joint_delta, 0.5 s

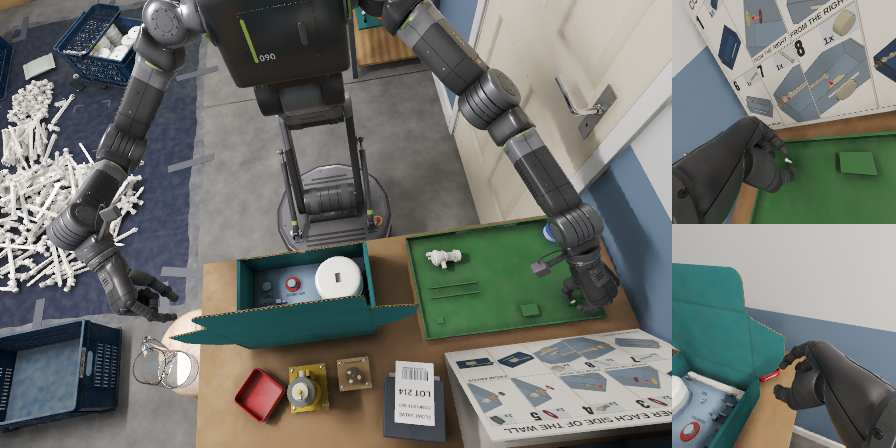R joints 34 42 -10 90 71 -63 16, 570 -282 1060, 15 59 -79, 98 3 20, 5, tips 15 38 124, 21 80 126, 5 36 72, -9 33 67, -20 34 62. L joints 58 38 -40 29 40 -43 20, 634 558 878, 5 3 -100, -86 -50 -6, 8, tips 15 -30 124, 16 -63 125, 6 -43 75, -10 -40 67, -22 -39 59. Torso joints 374. Base. Camera 790 110 1776, -43 -6 -90, 10 99 -11

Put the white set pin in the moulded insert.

Rt500500500i500500501m500500500r500500501l501500500 L501498500496499502499493t500495500i500505500m500500500r500500500l500500500 B500500500
